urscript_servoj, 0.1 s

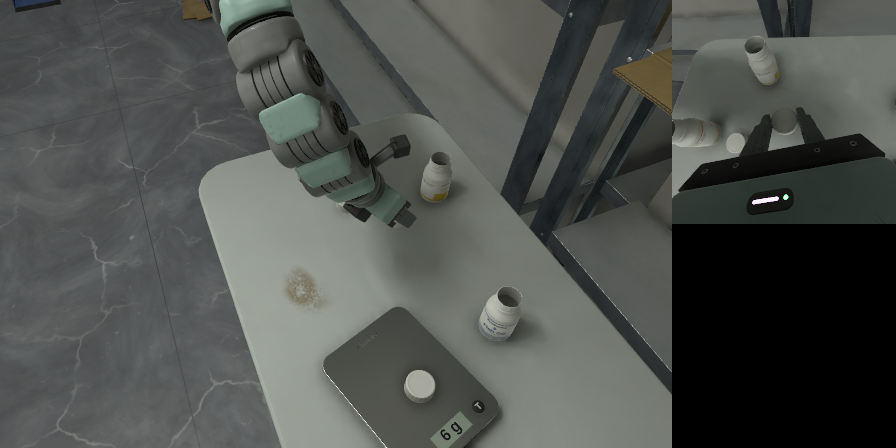R joints 12 32 29 -11 30 -22 56, 616 -329 72, 45 35 -82, 61 -79 0, 43. Torso joints 285. Base. Camera 479 -906 759, 3 63 -78, 100 -6 0
servoj([0.2014, 0.5653, 0.5138, -0.1929, 0.5282, -0.3753, 0.9716])
rq_move(156)
set_torso([0.285])
set_base([0.000, 0.000, 0.0000])

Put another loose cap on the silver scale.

servoj([0.2214, 0.5684, 0.5287, -0.1956, 0.5504, -0.3599, 1.0171])
rq_move(170)
set_base([0.000, 0.000, -0.0003])
